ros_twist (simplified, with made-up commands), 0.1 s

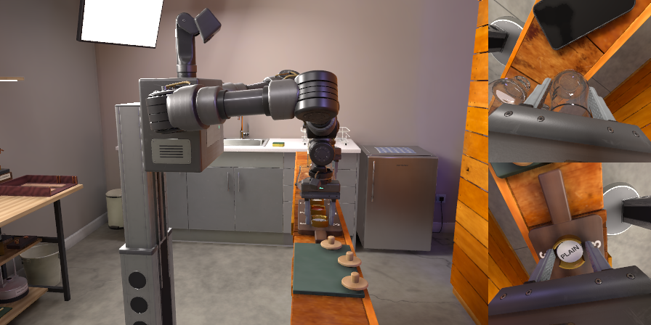R 473 -108 1029, 0 0 -100, -100 1 0, 59. L 523 346 1057, 0 0 -100, 91 41 0, 68. Base. Camera 399 -1245 1431, -13 97 -19, 99 13 -1

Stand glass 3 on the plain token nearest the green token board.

right_twist: {linear: {x: 0.000, y: 0.001, z: 0.004}, angular: {x: 0.00, y: 0.00, z: 0.00}}
right_gripper: {position: 0.059}
left_twist: {linear: {x: -0.004, y: -0.001, z: 0.010}, angular: {x: 0.00, y: 0.00, z: 0.00}}
left_gripper: {position: 0.058}
cmd_vel: {linear: {x: 0.000, y: 0.000}, angular: {z: 0.00}}
